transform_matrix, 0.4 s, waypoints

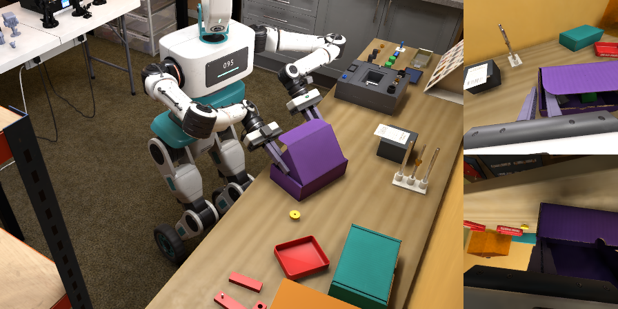R 510 -64 82, 91 -9 -40, 10 99 2, 2. L 499 145 107, 79 -5 -61, -4 -100 3, 20. Base. Camera 1157 -957 1064, -54 53 -65, 68 73 2
right matrix: -0.392 0.104 0.914 0.510 0.061 0.994 -0.087 -0.064 -0.918 0.021 -0.396 0.082; gripper: 0.002
left matrix: 0.609 -0.043 0.792 0.499 -0.004 -0.999 -0.051 0.145 0.793 0.028 -0.609 0.107; gripper: 0.020
base: 0.000 0.000 0.000

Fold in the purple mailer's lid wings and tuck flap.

right matrix: -0.412 0.109 0.904 0.510 0.066 0.994 -0.090 -0.065 -0.909 0.023 -0.417 0.075; gripper: 0.000
left matrix: 0.733 -0.051 0.678 0.475 0.019 -0.995 -0.096 0.184 0.680 0.083 -0.729 0.134
